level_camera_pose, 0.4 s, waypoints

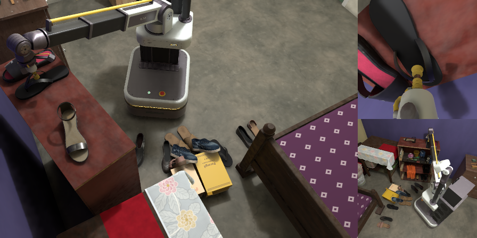R -555 1056 833, 0 100 0, 44 0 -90, 40. Camera 2079, 5 85 52, 100 -6 0
R361764458500600500544500410040

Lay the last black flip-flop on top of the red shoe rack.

R382757463499600498544499410040
